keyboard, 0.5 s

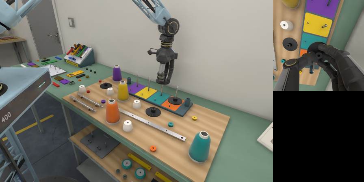R 163 375 829, 2 100 4, 45 -4 89, 19, tips 0 -21 175, 30 7 177, 0 21 178, -30 7 177. Base. Camera 526, 1 49 87, 100 -2 0

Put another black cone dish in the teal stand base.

> f69 x14
